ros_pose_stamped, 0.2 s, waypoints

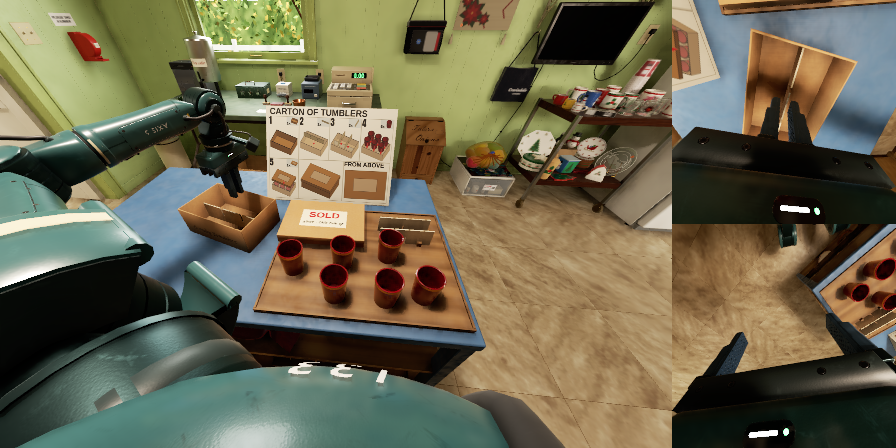R 360 -209 357, 0 0 -100, 0 100 0, 110. L 358 556 131, 0 0 -100, -97 -22 0, 13. Base. Head 35 42. Camera 98 48 470, 61 42 -67, 57 -82 0
right_pose: {position: {x: 0.3600, y: -0.2092, z: 0.3570}, orientation: {x: 0.000, y: -1.000, z: 0.000, w: 0.000}}
right_gripper: {position: 0.1100}
left_pose: {position: {x: 0.3585, y: 0.5559, z: 0.1306}, orientation: {x: 0.782, y: -0.623, z: 0.003, w: 0.001}}
left_gripper: {position: 0.0128}
base: {forward: 0.0000, left: 0.0000, turn_left: 0.000}
head: {pan: 0.608, tilt: 0.740}

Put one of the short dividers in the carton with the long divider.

right_pose: {position: {x: 0.3601, y: -0.2092, z: 0.3570}, orientation: {x: 0.000, y: -1.000, z: 0.000, w: 0.000}}
left_pose: {position: {x: 0.3855, y: 0.5101, z: 0.1316}, orientation: {x: 0.793, y: -0.609, z: 0.003, w: 0.000}}
left_gripper: {position: 0.0258}
base: {forward: -0.0001, left: 0.0000, turn_left: 0.000}
